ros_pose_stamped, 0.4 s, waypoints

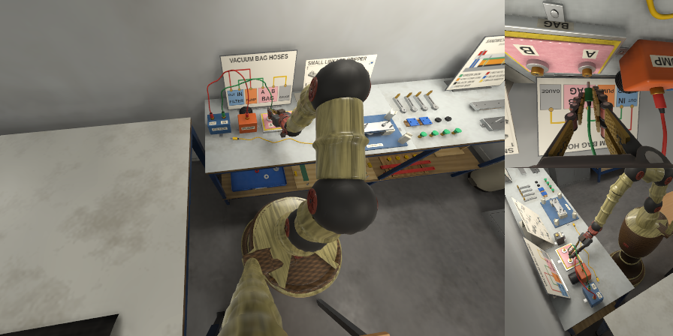R 688 -139 111, 86 1 -51, -1 100 0, 16. Camera 35 173 865, 40 -12 -91, -28 -96 0
pose: {position: {x: 0.6881, y: -0.1385, z: 0.1108}, orientation: {x: -0.006, y: 0.869, z: 0.004, w: 0.495}}
gripper: {position: 0.0163}

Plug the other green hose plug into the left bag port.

pose: {position: {x: 0.6897, y: -0.1407, z: 0.0978}, orientation: {x: -0.006, y: 0.869, z: 0.004, w: 0.495}}
gripper: {position: 0.0000}
